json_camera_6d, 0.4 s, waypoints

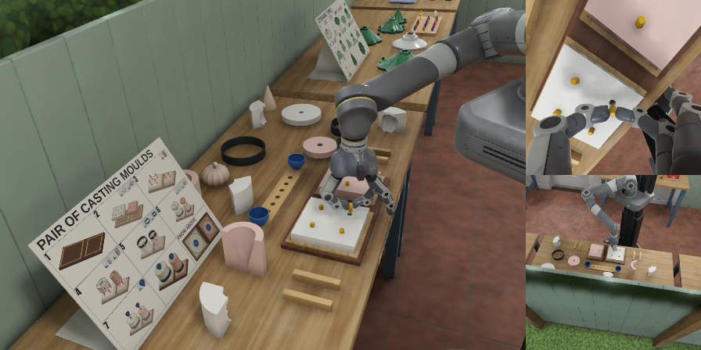R 224 80 1204, 6 84 54, 99 -13 9, 7, tips 0 -18 157, 30 94 176, 0 13 159, -30 95 176. Base. Camera 1619, -7 -84 -54
{"arm": {"position": [0.224, 0.080, 1.204], "rotation": [-0.148, -0.528, 0.836, 0.987, -0.133, 0.090], "gripper": 0.007, "thumb": [0.000, -0.018, 0.157], "index": [0.030, 0.094, 0.176], "middle": [0.000, 0.013, 0.159], "ring": [-0.030, 0.095, 0.176]}, "base": [0.000, 0.000, 0.000]}

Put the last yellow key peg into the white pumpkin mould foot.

{"arm": {"position": [0.223, 0.083, 1.206], "rotation": [-0.150, -0.529, 0.835, 0.987, -0.136, 0.091], "gripper": 0.000, "thumb": [0.000, -0.013, 0.155], "index": [0.030, 0.094, 0.176], "middle": [0.000, 0.006, 0.156], "ring": [-0.030, 0.095, 0.176]}, "base": [0.000, 0.000, 0.000]}
